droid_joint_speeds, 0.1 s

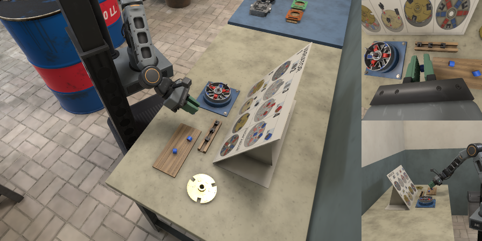R joints 107 20 112 77 45 63, 40 -511 98, 53 -60 -59, -75 -66 0, 13. Torso joints 346. Base. Camera -248 -947 706, 28 54 -79, 85 -53 -5

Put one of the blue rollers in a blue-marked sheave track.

[-0.38, -0.23, 0.27, -0.16, 0.17, -0.08, 1.00, 0.000, 0.000, 0.000, 0.00]
